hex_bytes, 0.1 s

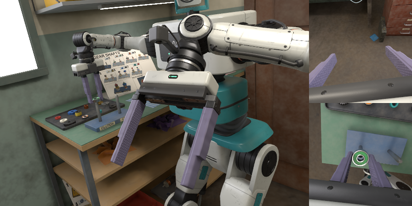R -305 297 1062, 0 100 0, 73 0 68, 41. L -36 218 343, -43 69 -58, -80 0 59, 128. Base. Camera 429, -4 31 95, 99 14 0

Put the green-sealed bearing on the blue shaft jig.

7FF801820800800800B83800800800800800800000800800800
